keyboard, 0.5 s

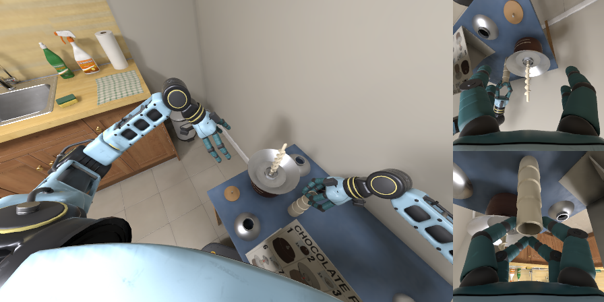R 301 538 202, -43 88 21, -42 1 -91, 31, tips 19 -22 130, 19 25 131, -19 4 129, -19 -5 130. L -11 410 342, 53 85 0, 1 0 100, 112, tips 18 66 131, 19 -66 131, -19 -66 131, -19 66 131. Base. Camera 1502, 0 80 59, 100 0 0

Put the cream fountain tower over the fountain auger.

R> r30 x15 index 0 -1 -1
